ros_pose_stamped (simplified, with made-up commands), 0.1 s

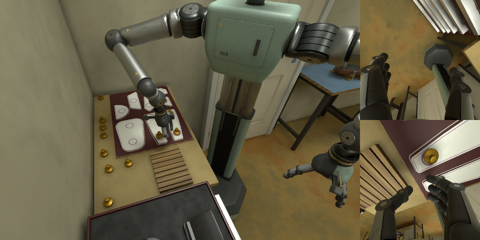R 285 -242 941, -15 9 -98, -87 -49 8, 32, tips 0 -25 145, 23 22 146, 0 25 147, -23 23 146. L 379 382 1115, -1 0 -100, 0 -100 0, 126, tips 0 76 145, 23 -74 147, 0 -74 147, -23 -74 147. Base. Camera 866 166 1676, -64 -37 -67, -51 86 2
right_pose: {position: {x: 0.2854, y: -0.2420, z: 0.9413}, orientation: {x: -0.859, y: 0.504, z: 0.087, w: 0.002}}
right_gripper: {position: 0.0322}
right_thumb: {thumb_x: 0.0000, thumb_y: -0.0246, thumb_z: 0.1450}
right_index: {index_x: 0.0230, index_y: 0.0216, index_z: 0.1464}
right_middle: {middle_x: 0.0000, middle_y: 0.0254, middle_z: 0.1466}
right_ring: {ring_x: -0.0230, ring_y: 0.0231, ring_z: 0.1464}
left_pose: {position: {x: 0.3794, y: 0.3819, z: 1.1154}, orientation: {x: 1.000, y: 0.000, z: -0.004, w: 0.001}}
left_gripper: {position: 0.1261}
left_thumb: {thumb_x: 0.0000, thumb_y: 0.0757, thumb_z: 0.1449}
left_index: {index_x: 0.0230, index_y: -0.0741, index_z: 0.1465}
left_middle: {middle_x: 0.0000, middle_y: -0.0741, middle_z: 0.1465}
left_ring: {ring_x: -0.0230, ring_y: -0.0741, ring_z: 0.1465}
base: {forward: 0.0000, left: 0.0000, turn_left: 0.000}

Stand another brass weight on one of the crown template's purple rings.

right_pose: {position: {x: 0.3412, y: -0.2468, z: 0.9438}, orientation: {x: -0.767, y: 0.635, z: 0.090, w: 0.018}}
right_gripper: {position: 0.0298}
right_thumb: {thumb_x: 0.0000, thumb_y: -0.0243, thumb_z: 0.1448}
right_index: {index_x: 0.0230, index_y: 0.0216, index_z: 0.1467}
right_middle: {middle_x: 0.0000, middle_y: 0.0234, middle_z: 0.1466}
right_ring: {ring_x: -0.0230, ring_y: 0.0229, ring_z: 0.1464}
left_pose: {position: {x: 0.3795, y: 0.3819, z: 1.1154}, orientation: {x: 1.000, y: 0.000, z: -0.005, w: 0.001}}
base: {forward: 0.0000, left: 0.0001, turn_left: 0.000}
